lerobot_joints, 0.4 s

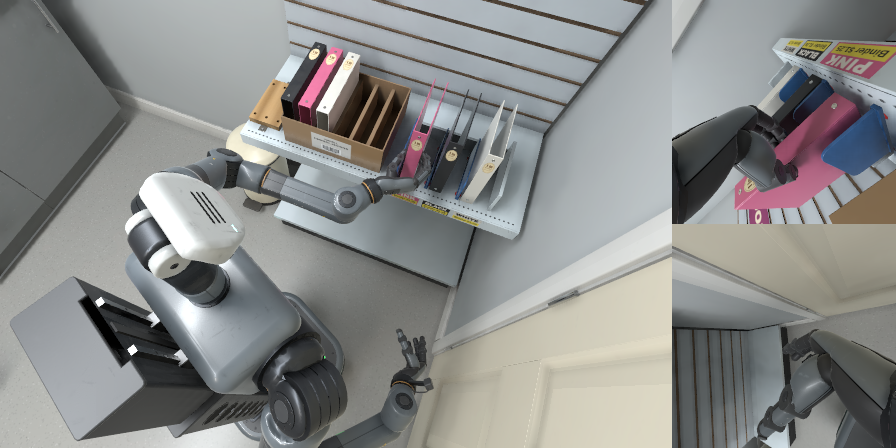R joints -41 13 9 96 -92 40 -140, 351 -281 608, 60 78 -17, 38 -47 -80, 96, tips 17 -13 122, 29 106 123, 6 107 125, -18 107 121. L joints 33 35 -61 103 -52 -51 1, 623 30 909, 91 39 12, -40 92 6, 30, tips 17 -24 123, 26 -71 125, 6 -70 124, -15 -70 121. Torso joints 545. Base. Camera 89 -254 1752, 28 30 -91, 73 -68 0
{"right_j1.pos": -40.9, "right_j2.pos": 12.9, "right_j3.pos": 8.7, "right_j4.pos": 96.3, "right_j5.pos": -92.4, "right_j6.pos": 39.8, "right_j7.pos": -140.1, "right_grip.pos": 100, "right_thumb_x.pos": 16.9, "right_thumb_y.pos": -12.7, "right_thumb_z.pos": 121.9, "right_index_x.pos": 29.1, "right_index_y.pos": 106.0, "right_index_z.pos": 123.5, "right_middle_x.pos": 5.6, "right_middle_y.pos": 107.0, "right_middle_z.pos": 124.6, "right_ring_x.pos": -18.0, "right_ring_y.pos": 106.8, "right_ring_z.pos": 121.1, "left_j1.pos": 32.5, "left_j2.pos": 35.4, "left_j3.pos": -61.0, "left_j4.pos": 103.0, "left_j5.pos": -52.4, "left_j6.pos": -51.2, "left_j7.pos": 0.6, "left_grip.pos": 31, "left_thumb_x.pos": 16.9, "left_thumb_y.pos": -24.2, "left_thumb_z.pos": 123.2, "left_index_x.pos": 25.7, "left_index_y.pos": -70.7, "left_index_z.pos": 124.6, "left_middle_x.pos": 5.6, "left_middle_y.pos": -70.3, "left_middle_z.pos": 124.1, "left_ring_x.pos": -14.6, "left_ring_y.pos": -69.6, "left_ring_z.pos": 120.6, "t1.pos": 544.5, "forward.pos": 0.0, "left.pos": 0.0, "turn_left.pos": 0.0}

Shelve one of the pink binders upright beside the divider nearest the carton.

{"right_j1.pos": -40.9, "right_j2.pos": 12.8, "right_j3.pos": 8.7, "right_j4.pos": 96.3, "right_j5.pos": -92.4, "right_j6.pos": 39.7, "right_j7.pos": -140.2, "right_grip.pos": 100, "right_thumb_x.pos": 16.8, "right_thumb_y.pos": -12.7, "right_thumb_z.pos": 121.9, "right_index_x.pos": 29.1, "right_index_y.pos": 105.9, "right_index_z.pos": 123.5, "right_middle_x.pos": 5.6, "right_middle_y.pos": 107.0, "right_middle_z.pos": 124.6, "right_ring_x.pos": -18.0, "right_ring_y.pos": 106.8, "right_ring_z.pos": 121.1, "left_j1.pos": 31.8, "left_j2.pos": 36.4, "left_j3.pos": -60.6, "left_j4.pos": 100.8, "left_j5.pos": -54.6, "left_j6.pos": -48.5, "left_j7.pos": 4.5, "left_grip.pos": 15, "left_thumb_x.pos": 20.9, "left_thumb_y.pos": -58.0, "left_thumb_z.pos": 110.5, "left_index_x.pos": 23.8, "left_index_y.pos": -49.8, "left_index_z.pos": 118.3, "left_middle_x.pos": 5.6, "left_middle_y.pos": -60.8, "left_middle_z.pos": 121.6, "left_ring_x.pos": -14.7, "left_ring_y.pos": -64.2, "left_ring_z.pos": 119.1, "t1.pos": 544.6, "forward.pos": 0.0, "left.pos": 0.0, "turn_left.pos": 0.0}
